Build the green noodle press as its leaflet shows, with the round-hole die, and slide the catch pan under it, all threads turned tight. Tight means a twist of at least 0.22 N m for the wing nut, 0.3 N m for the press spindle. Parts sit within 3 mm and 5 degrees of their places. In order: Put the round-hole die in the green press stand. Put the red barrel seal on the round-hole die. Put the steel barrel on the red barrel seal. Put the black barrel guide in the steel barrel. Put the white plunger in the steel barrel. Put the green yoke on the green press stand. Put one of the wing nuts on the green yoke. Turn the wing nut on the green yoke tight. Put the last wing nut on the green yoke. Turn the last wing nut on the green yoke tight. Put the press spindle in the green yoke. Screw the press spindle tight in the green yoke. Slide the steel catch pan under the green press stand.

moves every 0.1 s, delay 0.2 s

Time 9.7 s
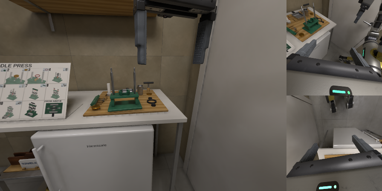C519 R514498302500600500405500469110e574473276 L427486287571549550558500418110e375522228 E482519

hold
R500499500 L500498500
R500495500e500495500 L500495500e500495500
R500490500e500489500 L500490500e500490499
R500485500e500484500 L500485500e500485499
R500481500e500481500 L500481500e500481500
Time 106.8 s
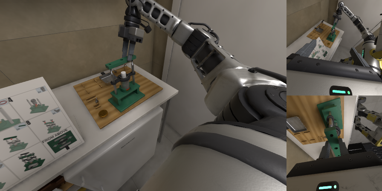C543 R479550371476594476571500430028e545526344 L408475255544549575586500449110e386512181 E458543

hold
R500499499
R500501499
R500503499
R501504500
R501504500
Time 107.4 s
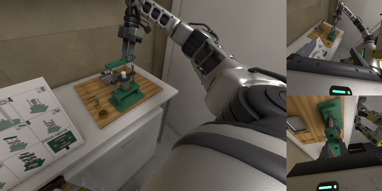C543 R479551371476594476572500430028e546526344 L408475255544549575586500449110e386512181 E458543

R500504500
R500503500
R500503500
R500504500
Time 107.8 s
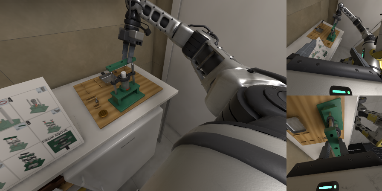C543 R479553371477594476572500430028e546527344 L408475255544549575586500449110e386512181 E458543

R500504499
R500504499500500501500
R500504500
R501503500
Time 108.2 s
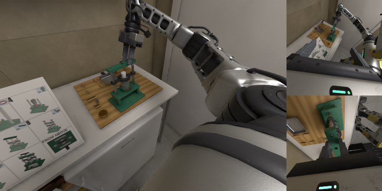C543 R479555371476594476572500430028e547528344 L408475255544549575586500449110e386512181 E458543

R500503500
R500503500
hold
hold
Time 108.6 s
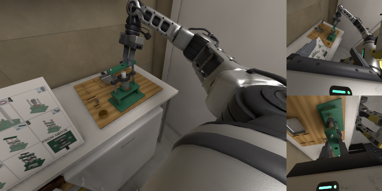C543 R479557371476594476571501430028e548529344 L408475255544549575586500449110e386512181 E458543

hold
R500500499501500499517
hold
hold
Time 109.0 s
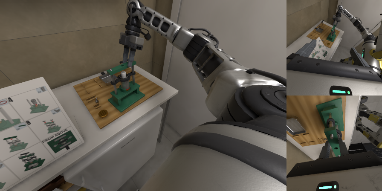C543 R479557371476594476571501430042e548529344 L408475255544549575586500449110e386512181 E458543

hold
R498493501
R494478501502498501500
R482475502507495501500
